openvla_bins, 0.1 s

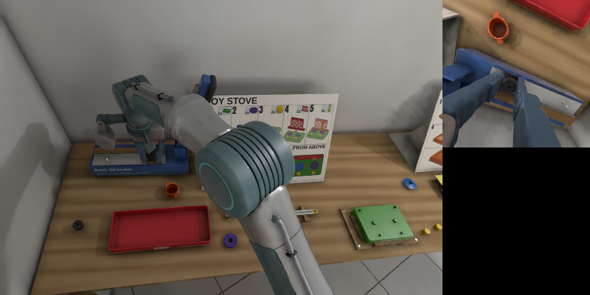R -230 30 808, -10 62 78, -97 10 -21, 24. Base. Camera 752, 9 -62 -78

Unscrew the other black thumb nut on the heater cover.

130 130 127 132 102 95 41 128 128 128
